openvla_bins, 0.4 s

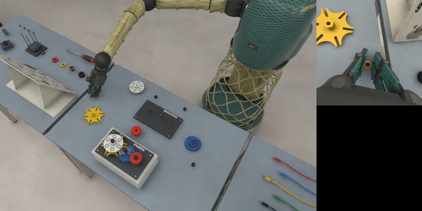R -382 -76 1411, -38 71 60, -57 -68 45, 20. Camera 1173, 0 -54 -84

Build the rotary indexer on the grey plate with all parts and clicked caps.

153 123 101 128 126 125 0
